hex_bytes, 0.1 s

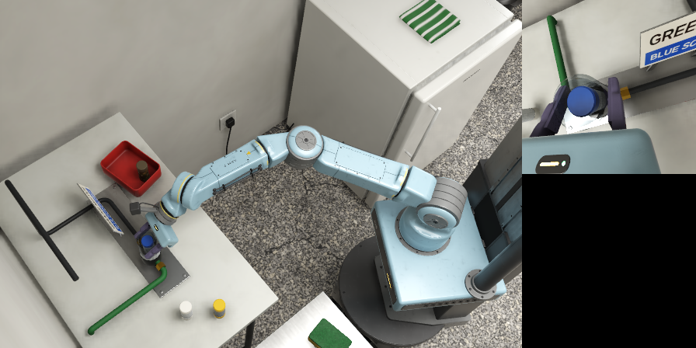R -244 1477 624, -68 62 -40, -51 0 86, 53. Base. Camera 1583, 4 87 49, 100 -5 0

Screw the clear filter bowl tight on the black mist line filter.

7EF8037EB72C8058A5643800800800
